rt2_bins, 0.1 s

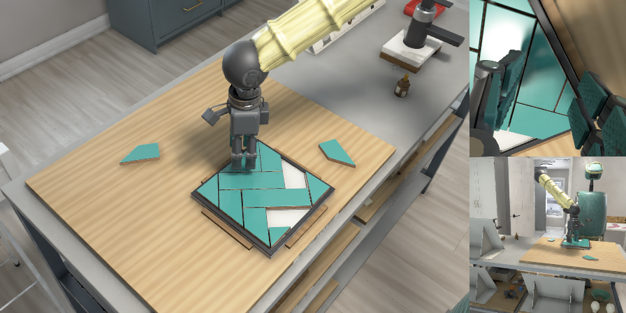R 688 -111 940, 0 0 -100, 73 -69 0, 56. Base. Camera 244 398 1675, 45 -49 -74, -72 -69 2

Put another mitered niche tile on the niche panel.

0 145 139 130 128 128 131 128 128 128 128
